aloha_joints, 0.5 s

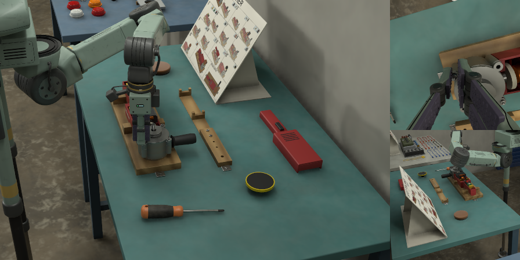R joints -23 103 66 130 63 99 83, 453 -234 101, -1 0 -100, 26 97 0, 8. Torso joints 618. Base. Camera 178 -1494 974, 26 79 -55, 95 -30 3
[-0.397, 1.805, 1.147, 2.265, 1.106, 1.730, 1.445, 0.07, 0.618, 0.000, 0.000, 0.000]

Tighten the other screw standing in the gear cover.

[-0.423, 1.820, 1.154, 2.268, 1.106, 1.710, 2.345, 0.00, 0.619, 0.000, 0.000, 0.000]
